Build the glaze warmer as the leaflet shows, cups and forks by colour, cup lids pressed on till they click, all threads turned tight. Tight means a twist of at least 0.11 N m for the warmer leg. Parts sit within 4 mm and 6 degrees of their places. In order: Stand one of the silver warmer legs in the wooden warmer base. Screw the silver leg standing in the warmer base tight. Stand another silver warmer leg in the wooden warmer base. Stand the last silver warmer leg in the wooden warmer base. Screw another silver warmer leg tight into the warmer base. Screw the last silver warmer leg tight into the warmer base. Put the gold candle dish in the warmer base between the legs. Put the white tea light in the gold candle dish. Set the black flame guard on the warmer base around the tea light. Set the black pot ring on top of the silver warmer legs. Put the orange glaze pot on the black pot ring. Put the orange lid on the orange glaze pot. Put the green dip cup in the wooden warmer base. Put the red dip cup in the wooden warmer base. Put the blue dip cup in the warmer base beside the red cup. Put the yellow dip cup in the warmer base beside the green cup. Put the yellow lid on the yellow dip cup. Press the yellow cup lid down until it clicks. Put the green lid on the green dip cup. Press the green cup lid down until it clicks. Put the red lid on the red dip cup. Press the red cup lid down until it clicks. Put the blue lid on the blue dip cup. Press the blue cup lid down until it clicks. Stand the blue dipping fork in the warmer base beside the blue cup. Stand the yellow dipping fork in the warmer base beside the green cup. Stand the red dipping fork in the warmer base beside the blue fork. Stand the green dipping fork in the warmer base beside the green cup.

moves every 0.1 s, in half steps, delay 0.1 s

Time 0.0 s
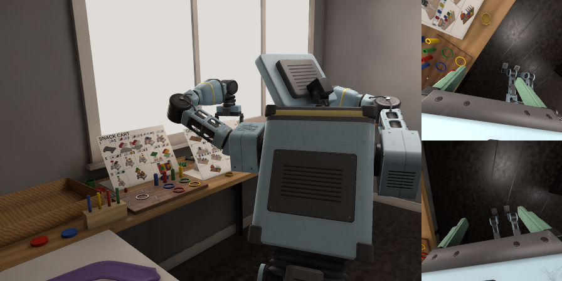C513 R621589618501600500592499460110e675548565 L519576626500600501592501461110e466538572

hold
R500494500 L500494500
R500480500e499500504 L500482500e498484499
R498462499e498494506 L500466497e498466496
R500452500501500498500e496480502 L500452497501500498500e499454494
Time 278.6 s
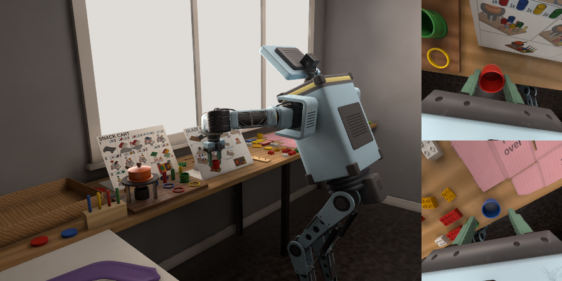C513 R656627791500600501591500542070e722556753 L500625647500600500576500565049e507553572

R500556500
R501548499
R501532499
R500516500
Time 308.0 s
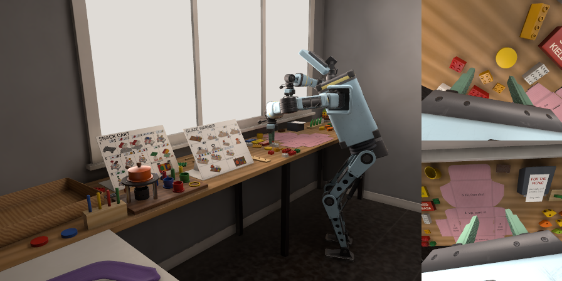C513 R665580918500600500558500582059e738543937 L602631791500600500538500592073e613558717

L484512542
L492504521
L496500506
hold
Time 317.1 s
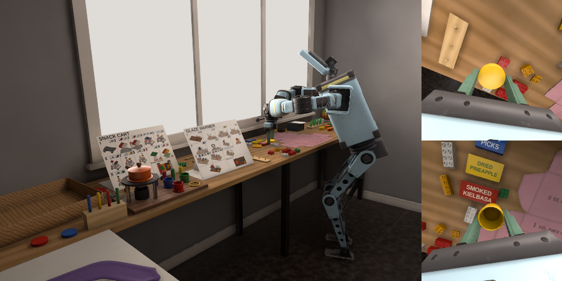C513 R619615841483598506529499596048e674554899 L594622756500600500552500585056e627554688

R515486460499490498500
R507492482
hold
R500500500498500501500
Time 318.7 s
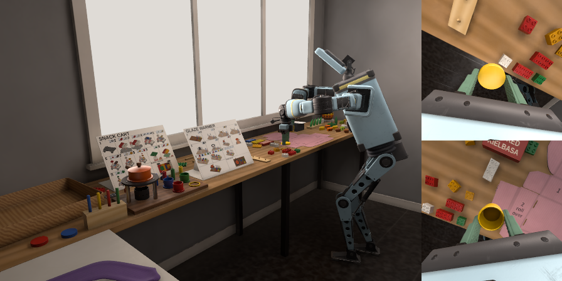C513 R645611807483598503521501598048e694552871 L617622732500600500552500585056e650553664

B453520500
B462516500
B472512501
B484507501
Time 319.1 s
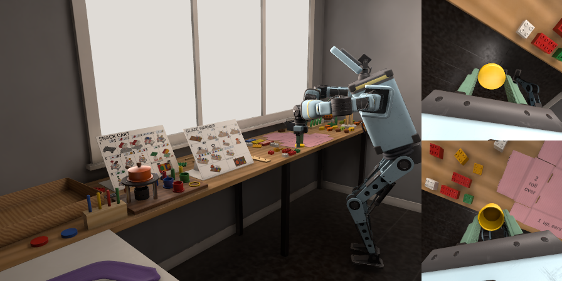C513 R661611790482598503521500598048e710552855 L633621715500600500552500585056e666553647

hold
B502501500
B503502500
B502504499
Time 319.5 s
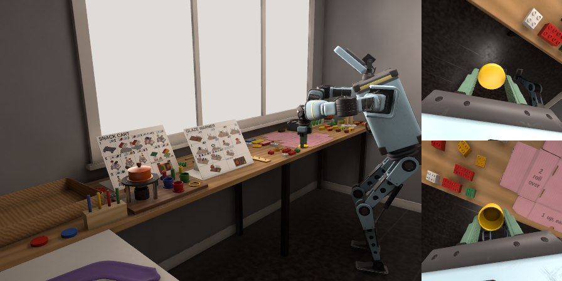C513 R663611787483598503521500598048e712552851 L636621712500600500552500586056e669553644

B502506500
B503508500
B504509500
B504510500
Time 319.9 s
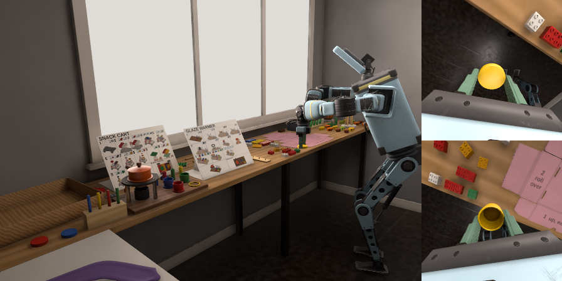C513 R661611785483598503521500598048e710552849 L633621710500600500552500586056e667553642

B505512500
B506514500
B507515500
B507516500
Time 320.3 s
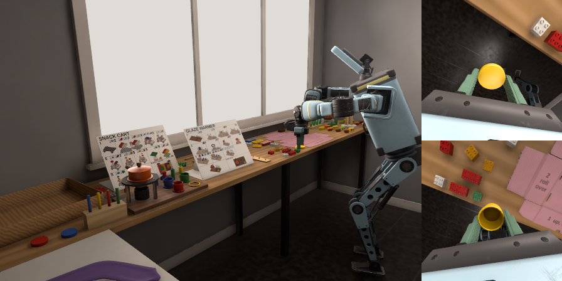C513 R657611781483598503521501598048e706552846 L629621706500600500552500586056e662553638

B508517500
B509519500
B510521500
B510522500
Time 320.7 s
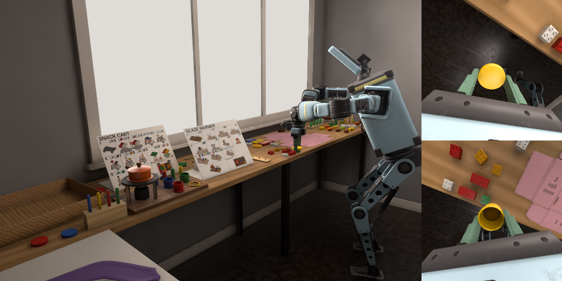C513 R651611776483598503521501598048e700552840 L623621701500600500552500586056e656553633

B510523500
B511524500
B512526499
B512527499
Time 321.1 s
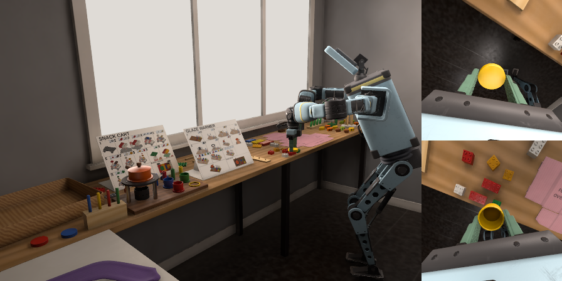C513 R642611768483598503521500598048e691552833 L615621693500600500552500586056e648553625

B513528500
B514529500
B514530500
B514531500
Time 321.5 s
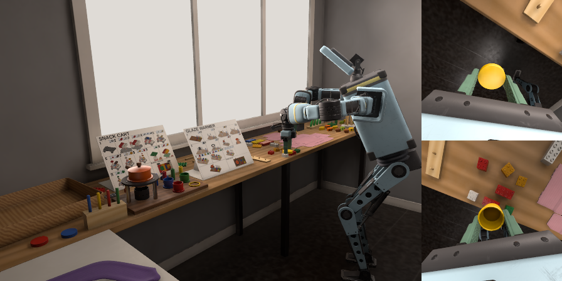C513 R632611759483598503521500598048e681552824 L604622685500600500552500585056e638553617

B514532500
B515533500
B516534500
B516535500
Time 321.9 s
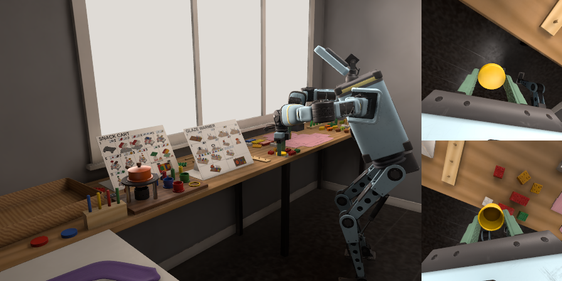C513 R621611749483598503521500598048e670552814 L593621674500600500552500585056e626553606

B516536500
B517536500
B517537500
B517538499
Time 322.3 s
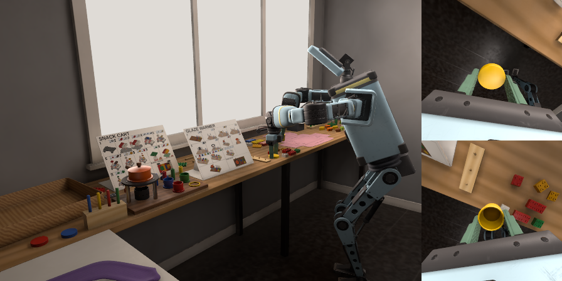C513 R608611738483598503521500598048e657552802 L580622663500600500552500585056e613553595

B518538499
B518538500
B518539500
B518540500
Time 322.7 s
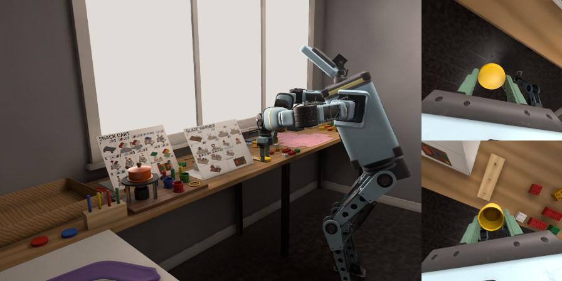C513 R594611726483598503521500598048e643552790 L566622651500600500552500585056e599553583

B518540500
B518540500
B519541500
B519541500
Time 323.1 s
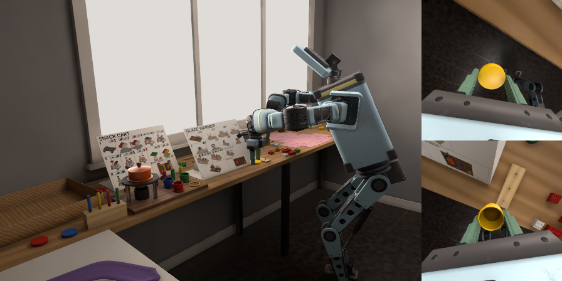C513 R579611713483598503521500598048e629552777 L551622638500600500552500585056e584553570

B518540500
B518540500
B519541500
B519540499
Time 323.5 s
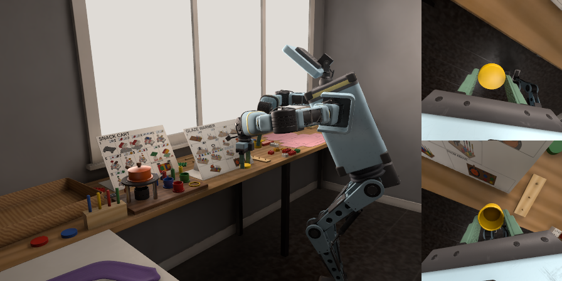C513 R564611700483598503521500598048e614552764 L536622625500600500552500585056e570553557

B519540499
B518541500
B518541500
B518540500
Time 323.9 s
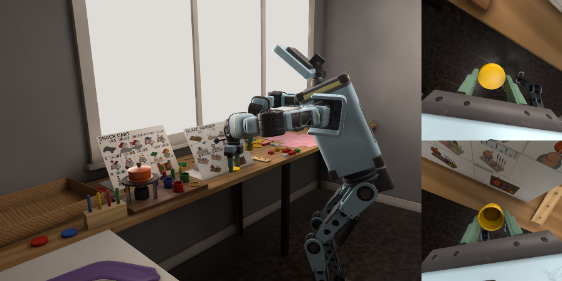C513 R549611687483598503521501598048e599552751 L521622612500600500552500585056e555553544

B518539500
B518539500
B518538500
B518538500
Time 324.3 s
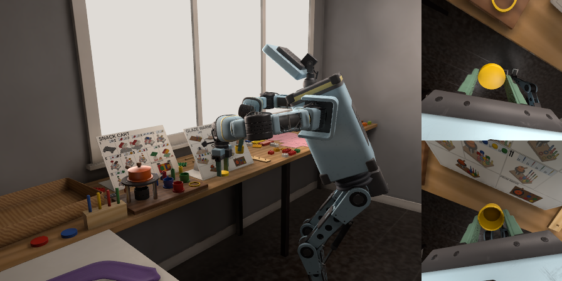C513 R535611674483598503521500598048e585552738 L507622599500600500552500585056e540553531

B517537500
B517537499
B516536499
B516535500
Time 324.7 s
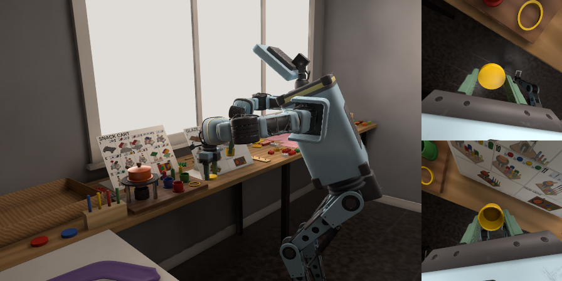C513 R521611662483598503521500598048e571552726 L493622587500600500552500585056e526553519

B516534500
B515533500
B515532500
B515532500
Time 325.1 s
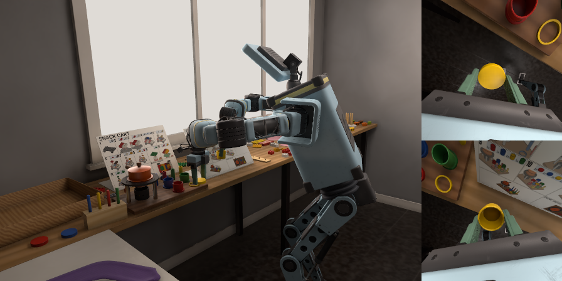C513 R509611651483598503521500598048e559552715 L481622577500600500552500585056e514553508

B514531500
B513530500
B513528500
B513527500
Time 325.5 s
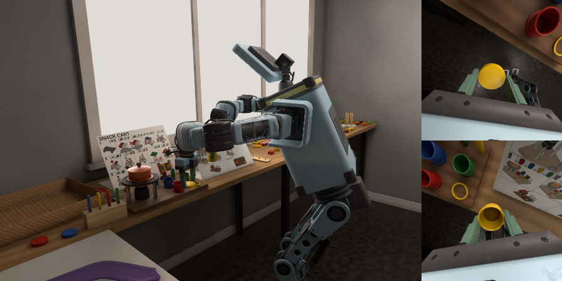C513 R497611641483598503521500598048e547552705 L469622567500600500552500585056e502553498

B512526500
B511525500
B511524500
B510523500
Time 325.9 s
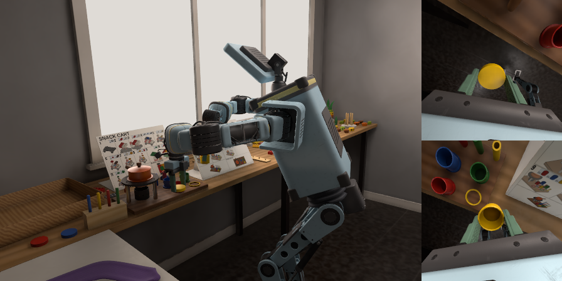C513 R488611633483598503521500598048e538552697 L460622558500600500552500585056e493553490

B510521500
B509520500
B508518499
B508517499
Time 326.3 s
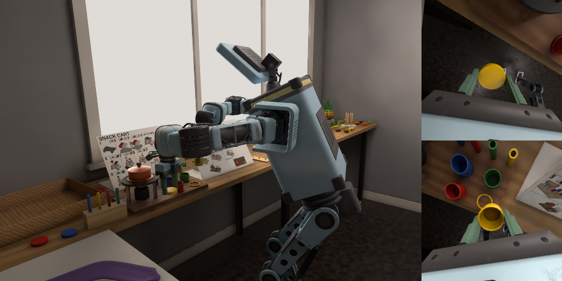C513 R480611626483598503521500598048e530552690 L452622551500600500552500585056e485553483

B507515500
B506514500
B506513500
B505511500
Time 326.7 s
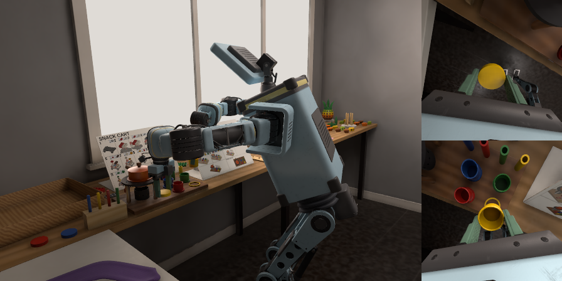C513 R474611621483598503521500598048e524552685 L446622547500600500552500585056e479553478

B504509500
B504508500
B503507500
B502505500
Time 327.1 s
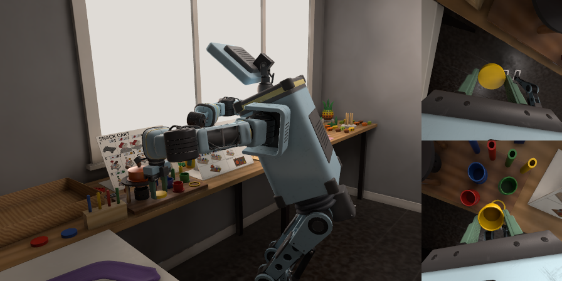C513 R471611618483598503521500598048e521552682 L443622543500600500552500585056e476553475

B502503500
hold
hold
hold
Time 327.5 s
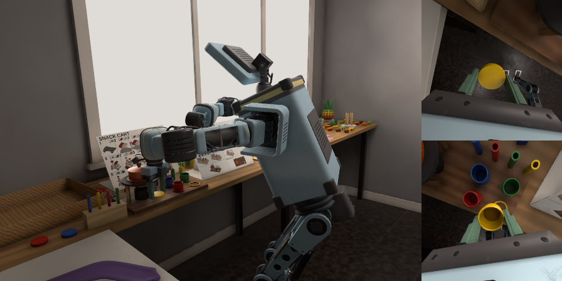C513 R469611617483598503521500598048e519552681 L441622542500600500552500585056e474553474

hold
hold
hold
R506512504
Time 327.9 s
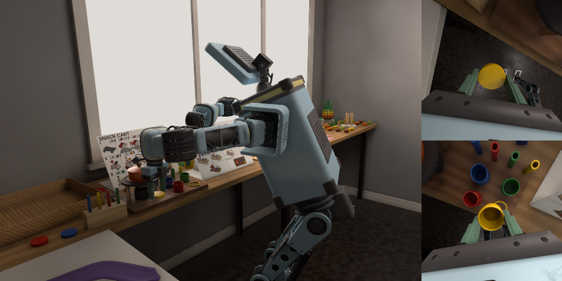C513 R470611617483598503521500598048e519552681 L441622542500600500552500585056e474553474

R512524508
R518536512
R521540513
R518536512
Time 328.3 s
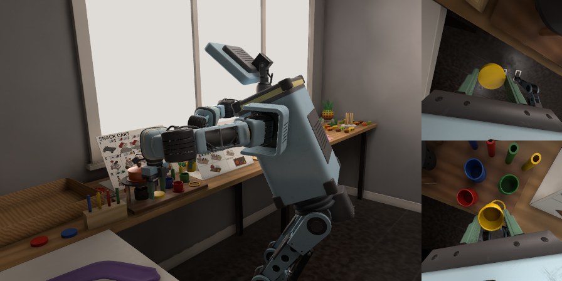C513 R473617619483598503521500598048e520554683 L441622542500600500553500585056e474553474

R513526509502502499500
R507516506
R503504501500500500500
hold
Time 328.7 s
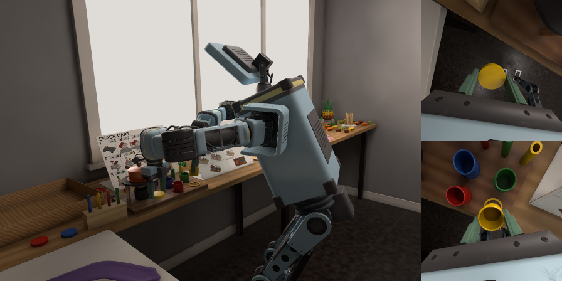C513 R475622621483598504522500598048e522557685 L441622542500600500552500585056e474553474

hold
hold
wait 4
R499518503
R499536503
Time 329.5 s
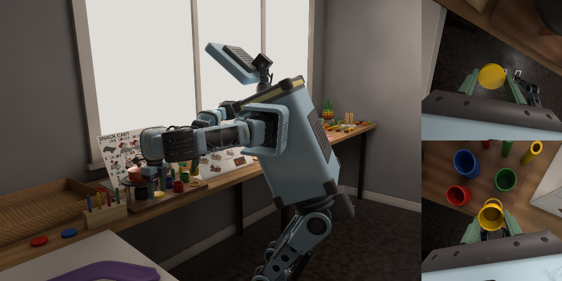C513 R475622621483598504522500598048e522557685 L441622542500600500552500585056e474553474

R499546503
R501544502
R500534500
R500524500
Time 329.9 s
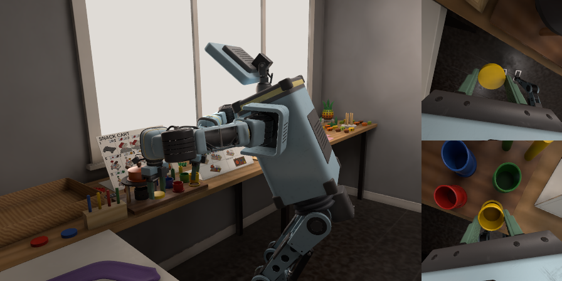C513 R475631621483598504522500598048e522562685 L441622542500600500552500585056e474553474

R500520500
R500516500
R500510500
hold
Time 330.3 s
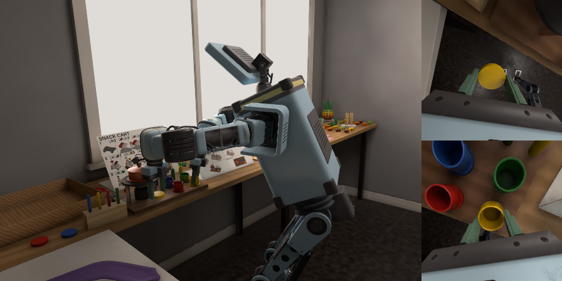C513 R475635621483598504522500598048e522565684 L441622542500600500552500585056e474553474

hold
R500502500500500500510
hold
hold
hold
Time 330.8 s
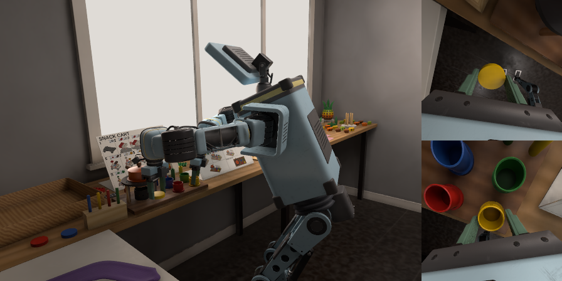C513 R475636621483598504522500598058e522565684 L441622542500600500552500585056e474553474

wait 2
R500480500 L507500516
R503458503500502500500 L515498537
R518446525500508500500 L524498559
R533448549499516498500 L533498577
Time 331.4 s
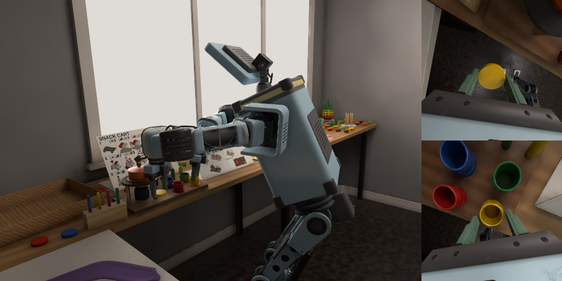C513 R475630622483598504523500597058e522562685 L443621548500600500552500585056e472553477

R543460562498526495500 L537498588e461496566
R548474568497534493500 L537498593e462494572
R553482575497536493500 L537498593e464496582
R557482582498536495500 L537496593e469498582
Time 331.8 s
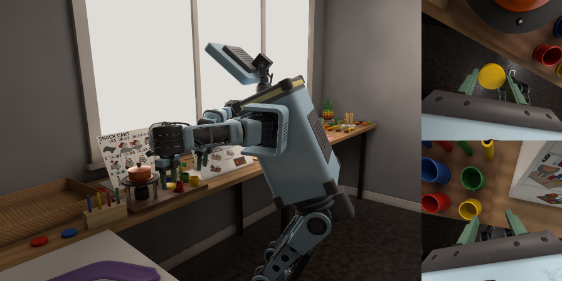C513 R485622636487599505543501590058e531558697 L451621567500600500552500585056e464553491

R561484587498534495500 L537496593e473500587
R564486590498532495500 L540498594e477500591
R564486590498532495500 L540498594e484500595
R563486588498532495500 L537496593e490500594
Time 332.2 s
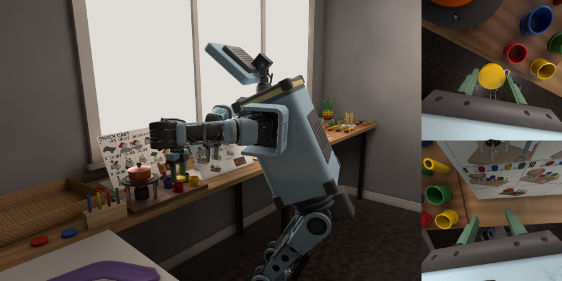C513 R499618655492600506565501576058e548555711 L460620588500600500552500585056e458552510

R563486588496532495500 L537496593e495502596
R563486588496534495500 L537498593e501504596
R563486588496534495500 L536498589e507504593
R561486587496532495500 L533496579e511502583
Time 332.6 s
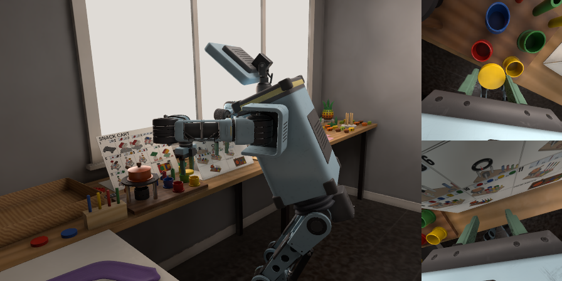C513 R513615674496600504582501557058e571554721 L468620609500600500552500585056e457553531

R559488583496530495500 L527500560e511502563
R555486578497528497500 L517498543
R542490560497522497500 L507500521
R530492542499516498500
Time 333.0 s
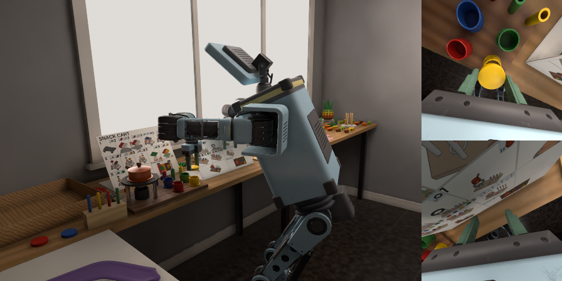C513 R525612692499600500593501538058e594554724 L473619621500600500552500585056e459553545

R513496520
R502500505500502500500
R500500500
hold
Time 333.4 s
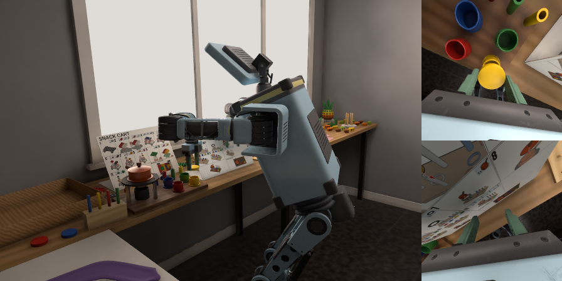C513 R528612696499600500594501533058e601554723 L473620621500600500552500585056e459553546

R500500500
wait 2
L500518500499498498500
L499536498
L499542498
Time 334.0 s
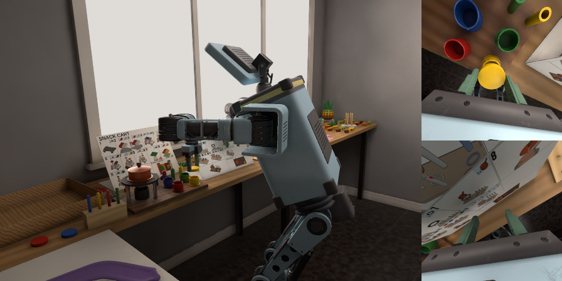C513 R528612696499600500594501533058e601554723 L473622621500600500552500586056e459554546

L500538500
L500530500
L500520500
L500518500
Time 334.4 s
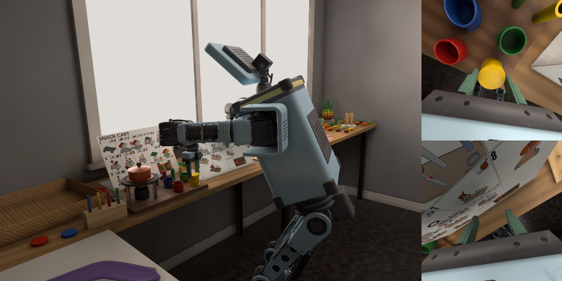C513 R528612696499600500594501533058e601554723 L472630621500600500552500586056e460559547

L500518500
L500510500
hold
L500502500
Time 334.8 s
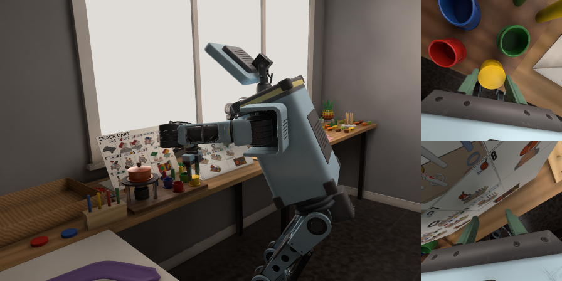C513 R528612696499600500594501533058e601554723 L473632621500600500552500586056e460561547

hold
L500502500500500500510
hold
hold
hold
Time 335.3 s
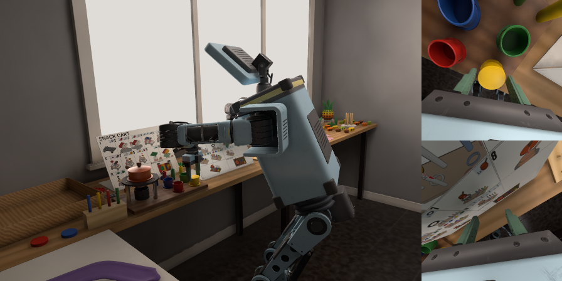C513 R528612696499600500594501533058e601554723 L473633621500600500552500586066e460561547

L500498500
L500492500
L500484500
L500482500
L500486500
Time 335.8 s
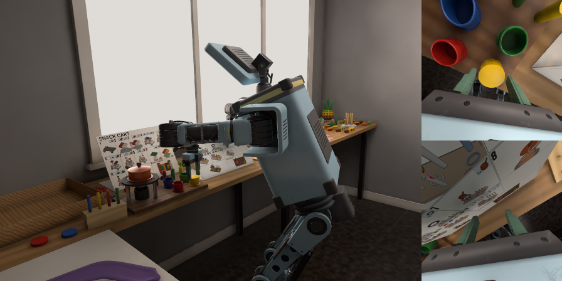C513 R528612696499600500594501533058e601554723 L473630621500600500552500586066e460560547

L500492500
hold
hold
L500500500500500500476
hold
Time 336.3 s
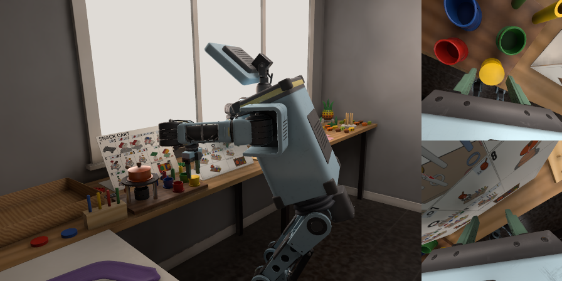C513 R528612696499600500594501533058e601554723 L472629621500600500552500586066e460559546

hold
hold
L500500500500500500480
hold
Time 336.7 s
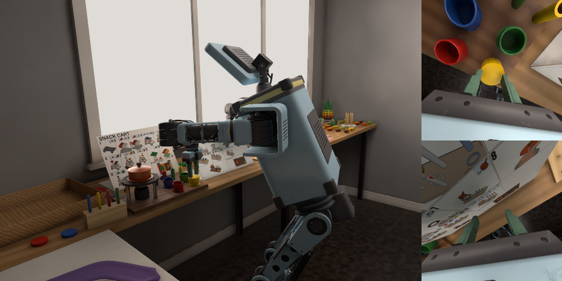C513 R528612696499600500594501533058e601554723 L472629621500600500552500586042e460559546

hold
hold
hold
L501508502
L501516502e502502504
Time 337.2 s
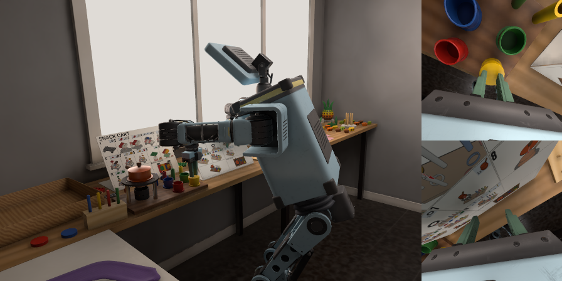C513 R528612696499600500594501533058e601554723 L472629621500600500552500586022e460559546

L502520499
L502526499
L501532497
L500536500
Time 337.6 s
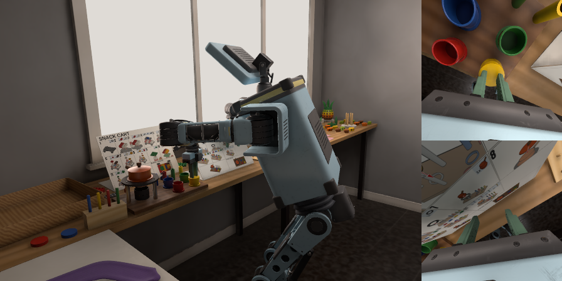C513 R528611695499600500594501533058e601554723 L473630621499600500552500586022e460559547

L500538500
L500536500499500498505
L499526498
L499512498499500498513
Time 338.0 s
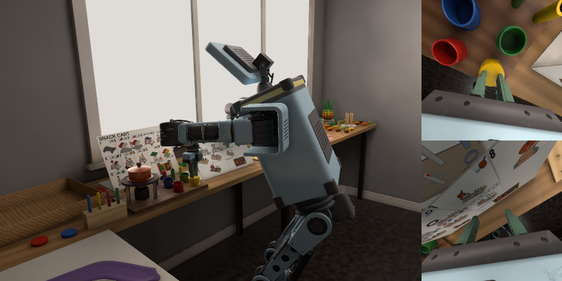C513 R528612695499600500594501533058e601554723 L473630621499600500552500586023e460560547

L499494498
L498476496499500498506
L499466498
L502472499
